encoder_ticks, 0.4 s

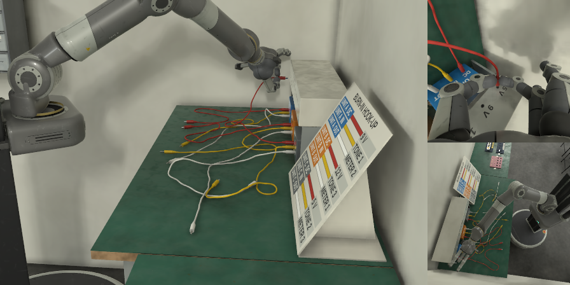R joints 25 53 39 82 49 4 -104, 912 95 147, 76 37 -53, 34 46 82, 3, tips 0 -16 159, 30 93 177, 0 10 161, -30 93 177. Torso joints 677. Base. Camera -120 -1391 560, 43 83 -35, 89 -46 0
2331,2646,2486,2978,2607,2096,859,3,0,-16,159,30,93,177,0,10,161,-30,93,177,677,0,0,2048

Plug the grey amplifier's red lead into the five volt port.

2317,2649,2463,2957,2602,2116,865,0,0,-6,153,30,93,177,0,-4,152,-30,93,177,677,0,0,2048
